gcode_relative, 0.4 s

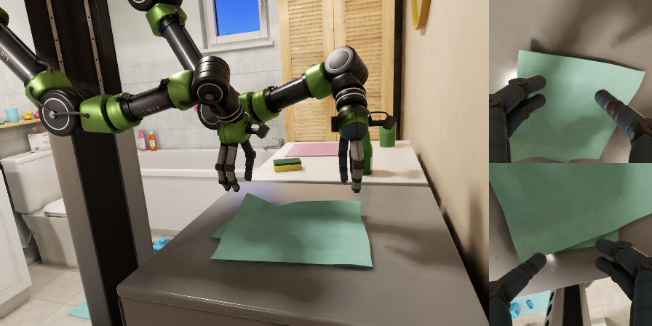R 415 283 960, 0 -1 -100, 56 -83 0, 54, tips 0 -36 145, 12 35 147, -12 35 147. L 582 465 962, 3 -4 -100, 85 -52 5, 55, tips 0 37 146, 12 -35 147, -12 -35 146. Camera 1120 -10 1191, -89 39 -25, 42 90 -9

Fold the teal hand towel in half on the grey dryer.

T1 G91 G1 X62.5 Y-50.3 Z-1.2 A-0.1 B-0.1 C-14.3 S54.5
T2 G91 G1 X57.6 Y-38.6 Z-1.2 A1.0 B1.5 C9.7 S55.2
